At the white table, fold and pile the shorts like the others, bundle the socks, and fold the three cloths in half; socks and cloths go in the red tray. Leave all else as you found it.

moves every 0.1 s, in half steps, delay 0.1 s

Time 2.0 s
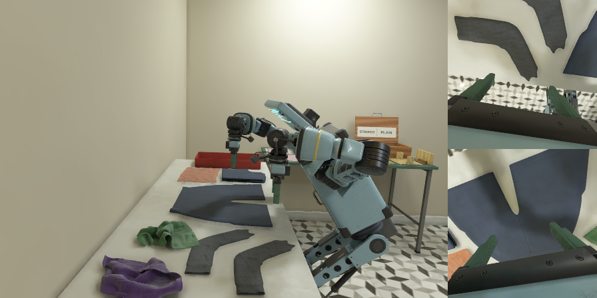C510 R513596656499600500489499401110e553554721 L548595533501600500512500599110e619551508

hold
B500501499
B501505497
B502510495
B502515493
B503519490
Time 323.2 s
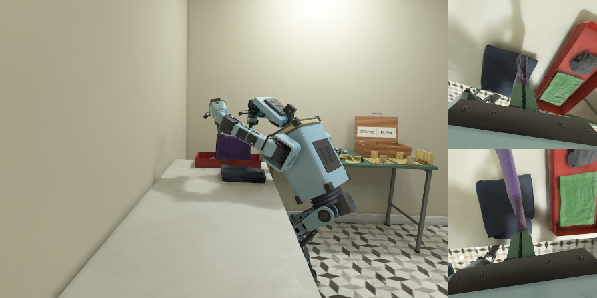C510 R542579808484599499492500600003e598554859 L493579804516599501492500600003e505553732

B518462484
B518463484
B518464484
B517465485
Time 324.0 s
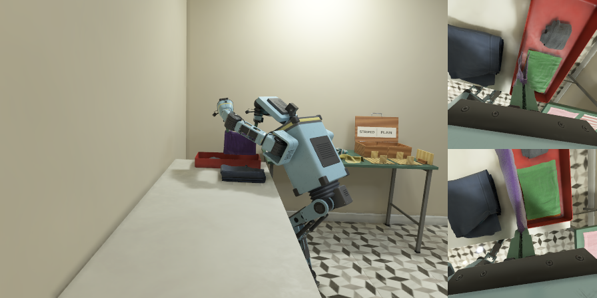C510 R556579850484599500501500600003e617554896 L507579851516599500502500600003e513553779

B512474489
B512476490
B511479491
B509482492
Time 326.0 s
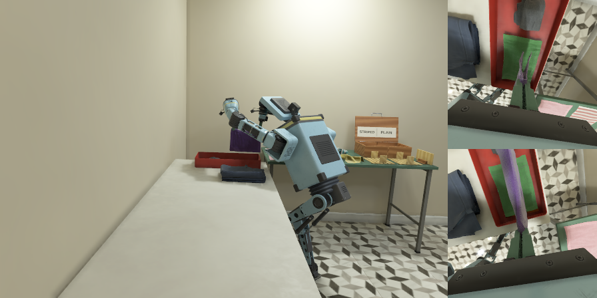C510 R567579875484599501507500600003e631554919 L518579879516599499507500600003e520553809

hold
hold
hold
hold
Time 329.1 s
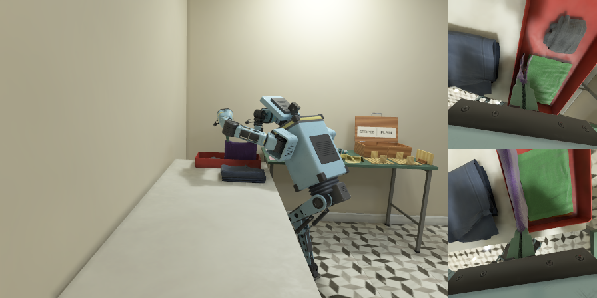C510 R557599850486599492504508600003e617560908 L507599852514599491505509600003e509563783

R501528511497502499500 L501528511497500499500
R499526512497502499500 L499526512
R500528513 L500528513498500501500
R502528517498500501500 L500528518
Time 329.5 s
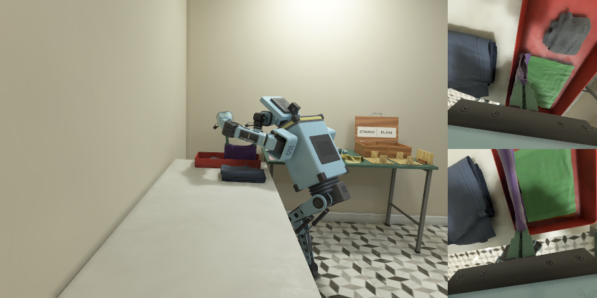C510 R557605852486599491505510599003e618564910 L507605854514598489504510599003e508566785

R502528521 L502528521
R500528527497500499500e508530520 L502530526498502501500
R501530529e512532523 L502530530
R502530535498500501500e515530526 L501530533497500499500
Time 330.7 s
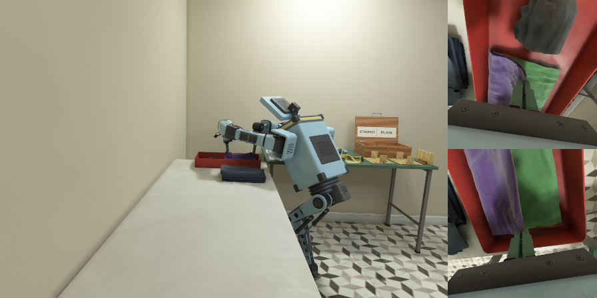C510 R558625873486598487505513599003e628579924 L508625875513598486505513599003e513574807

R501530533 L501528533
R500528531 L502528530
R501526529501500502500 L501526529
R503522528 L501524529
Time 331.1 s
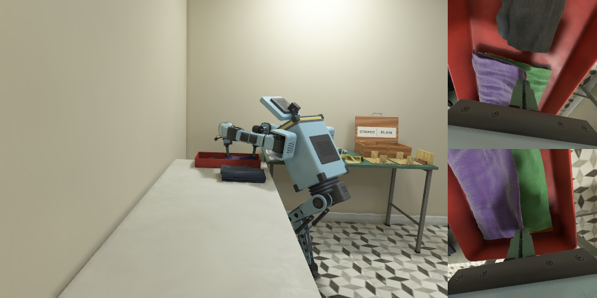C510 R558631880486598487505513599003e631583927 L508631882513598486504513599003e516578814

R502522526 L502522526
R501520524 L501520524503500501500
R500518522502500499500 L500518522
R500518522 L501518520
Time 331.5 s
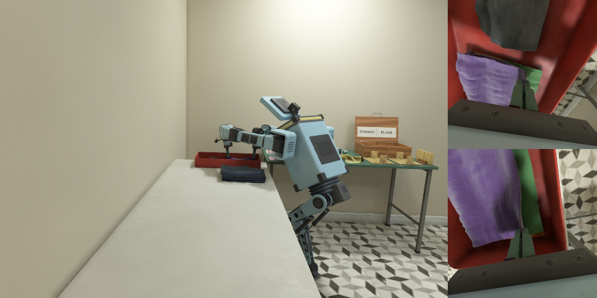C510 R558636886485598488504513599003e634586929 L509636888513598487504513599003e519581820

R501518520 L503516519
R502510513 L502510513
R500502504
hold
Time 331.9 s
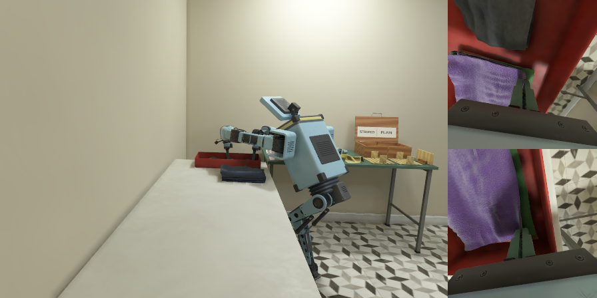C510 R559640890486598489504512599003e635588930 L509639892513598487504512599003e522583825

hold
hold
hold
R500498500 L498498501502500499500
R500496500503500501510 L499496503502500499510
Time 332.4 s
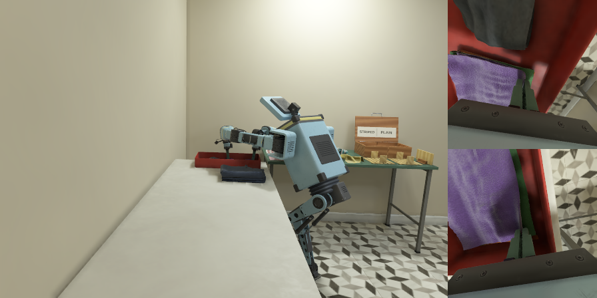C510 R558639890486598489504512599003e635588930 L509639892513598488504512599003e522583825

R499496503504500500500 L499496503504500498500
R499496503506500499514 L502494504504500500511
R500494504506500499500 L499494503504500500500
R501492502506500499513 L499494503506500499513
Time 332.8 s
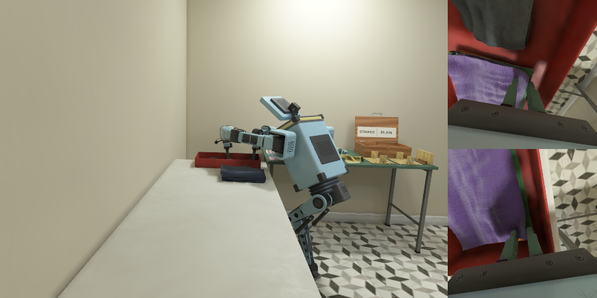C510 R558639890486599492504509599021e635587930 L509638892514599490504509599021e521582824

R502494504504500500500 L499494503506500499500
R499494503504500500500 L502494504504500500500
R500494504504500500500 L502494504504500500500
R499490503504500500500 L499490503504500500500
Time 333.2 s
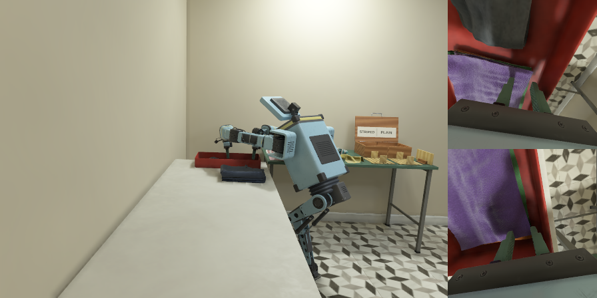C510 R559637891486599496505505600034e634585929 L509637893514599494504505600034e520582822

R500474500504500500500 L498472501504500500500
R500452500504500500500 L501452502504500500500
R500434500504500500500 L500434500504500500500
R500424496 L498424496504500500500e499456489
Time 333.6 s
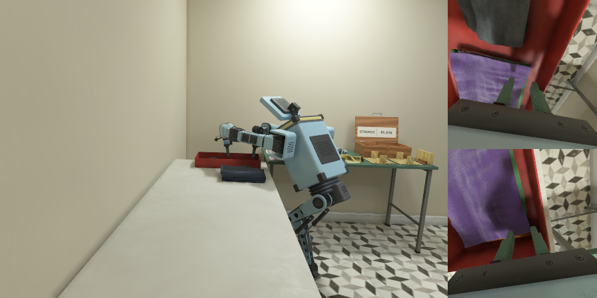C510 R559631891486599499504502600034e634581929 L509631894514599498504502600034e519579820

R503416487502500499500 L495418487
R504412478 L493414477
R507420470 L490420471
R508426467 L488424468
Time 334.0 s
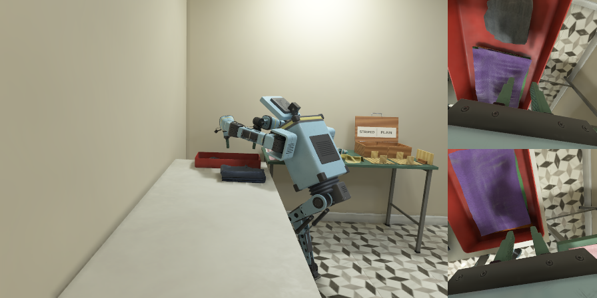C510 R559613888486599501504500600034e632571926 L508614891514599500504500600034e519570817

R509438466 L489436465
R508448467 L488448468
R503470480 L493472481
hold
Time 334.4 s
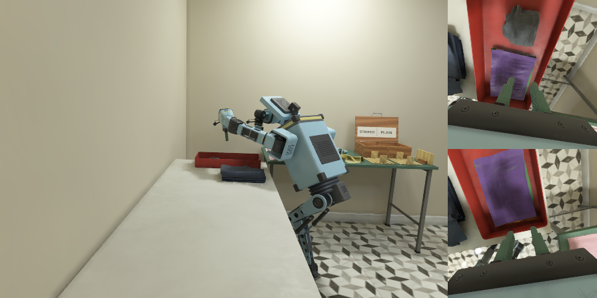C510 R561599881486599501504500600034e630563923 L505599883514599500504500600034e518563812

hold
hold
R501488497500500500513 L501488497500500500513
R500474496500500500533e500478491 L500472496500500500533
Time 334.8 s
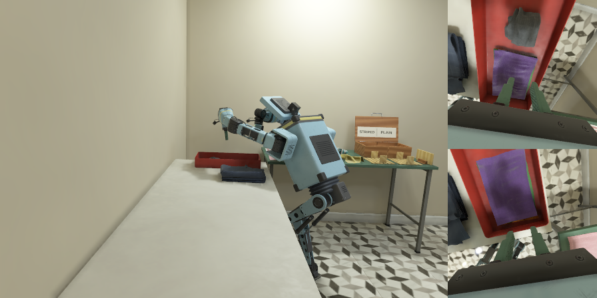C510 R561598880486599500504500600034e630563922 L505598883514599499504500600034e518563811

R499464494 L499462494
R499458494500500500533 L499458494500500500539
R499456494 L499456494
R501456493500500500519 L501458493500500500523
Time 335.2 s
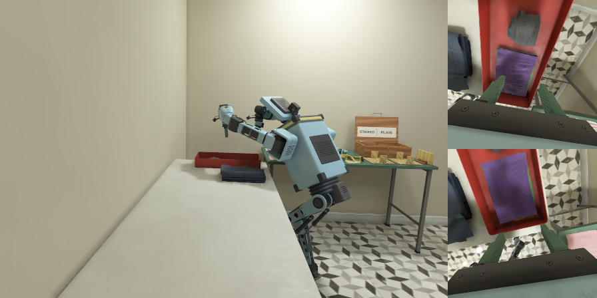C510 R561591879486599500504500600081e630558920 L505590882514599500505500600077e519559812

R501462493 L499462494
R500470496 L500470496
R499484498 L501482497
L500494500
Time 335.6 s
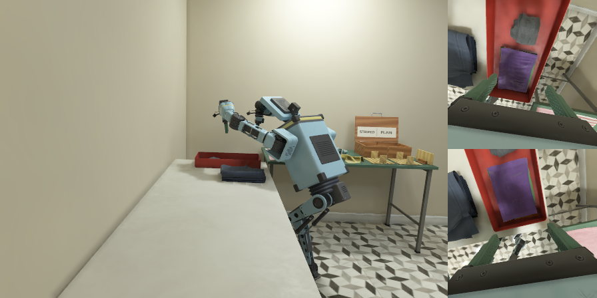C510 R561582878486599501504500600100e629554917 L505582880514599500505499600100e521555813

hold
hold
R500500500
hold
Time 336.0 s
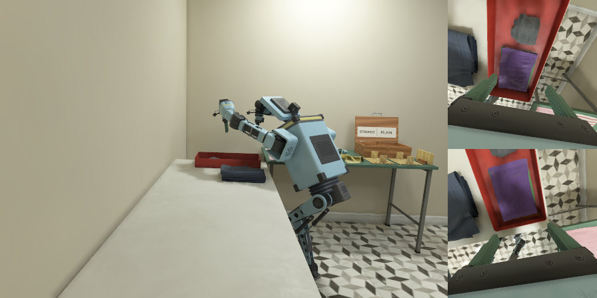C510 R561582878486599500504500600100e629553917 L505582880514599500505500600100e521555813

hold
hold
hold
hold
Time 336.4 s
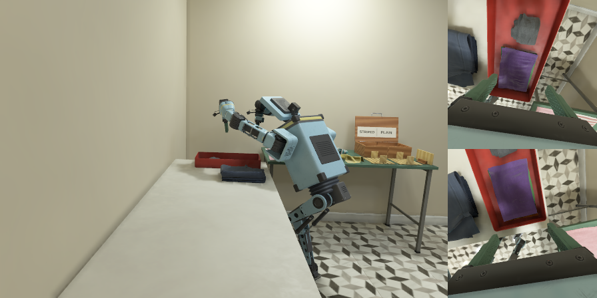C510 R561582878486599500504500600100e629553917 L505582880514599500505500600100e521555813

hold
hold
hold
hold
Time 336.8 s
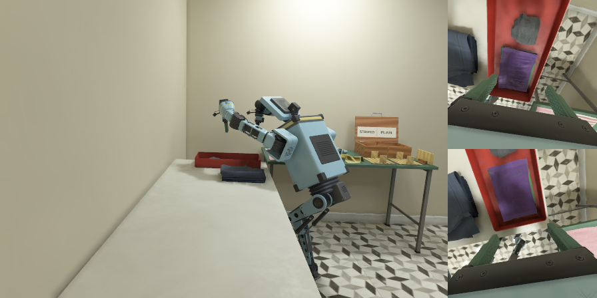C510 R561582878486599500504500600100e629553917 L505582880514599500505500600100e521555813

done
